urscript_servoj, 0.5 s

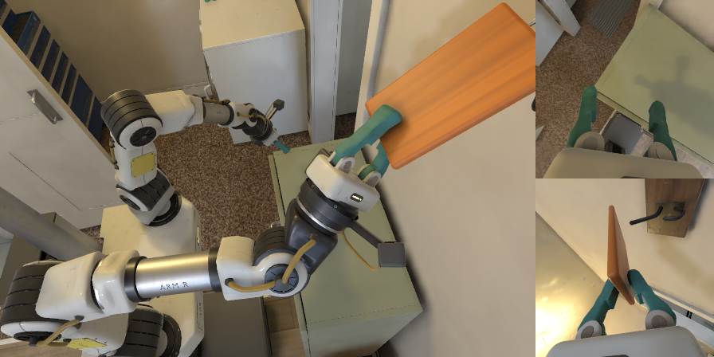R joints 9 -5 6 94 -36 -47 -60, 521 -120 684, 70 39 59, 64 1 -77, 9. L joints -37 16 -65 130 -130 -19 -48, 431 339 146, 46 20 -87, 34 -94 -3, 72. Torso joints 808. Camera 396 -335 950, -2 56 -83, 98 -14 -12
servoj([0.1601, -0.0825, 0.0982, 1.6330, -0.6359, -0.8141, -1.0418]) # right
rq_move(224) # right
servoj([-0.6507, 0.2840, -1.1260, 2.2651, -2.2705, -0.3263, -0.8309]) # left
rq_move(0) # left
set_torso([0.808])

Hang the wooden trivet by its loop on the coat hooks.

servoj([0.1548, 0.0143, 0.1036, 1.6542, -0.5772, -0.9379, -1.1600]) # right
rq_move(255) # right
